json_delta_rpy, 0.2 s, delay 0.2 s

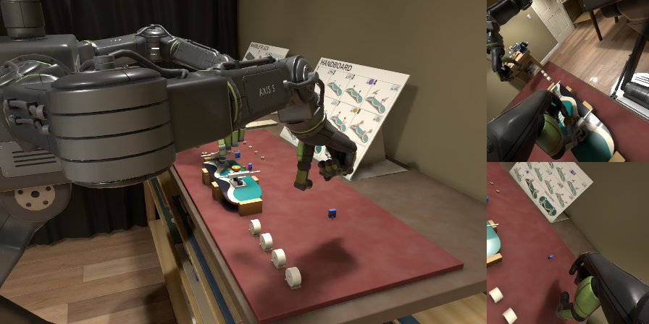R 472 -295 132, 0 0 -100, 94 35 0, 22, tips 17 21 107, 17 72 108, 7 43 74, -10 40 66, -22 39 60. L 405 60 79, 0 1 -100, 28 96 1, 7, tips 18 -32 106, 18 -62 108, 7 -45 63, -10 -42 56, -22 -42 51. Base. Camera 136 -851 425, 31 88 -36, 94 -34 -1

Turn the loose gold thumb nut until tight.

{"left": {"position": {"x": 0.0, "y": 0.0, "z": -0.1}, "rotation": {"roll": 0.1, "pitch": 0.4, "yaw": -16.9}, "grip": 0.00}}
